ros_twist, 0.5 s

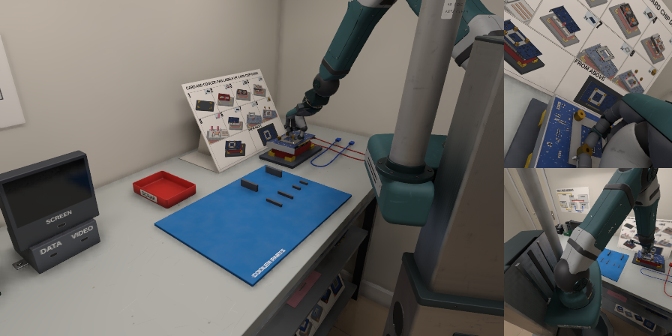R 495 370 80, 0 0 -100, 78 63 0, 2, tips 18 34 107, 19 57 109, 7 44 63. Base. Camera -591 344 478, 89 14 -43, 16 -99 2

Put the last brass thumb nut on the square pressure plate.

twist: {linear: {x: 0.000, y: 0.002, z: -0.010}, angular: {x: 0.02, y: -0.01, z: 0.00}}
gripper: {position: 0.000}
thumb: {thumb_x: 0.000, thumb_y: 0.000, thumb_z: 0.000}
index: {index_x: 0.000, index_y: 0.000, index_z: 0.000}
middle: {middle_x: 0.000, middle_y: 0.000, middle_z: 0.000}
cmd_vel: {linear: {x: 0.000, y: 0.000}, angular: {z: 0.000}}
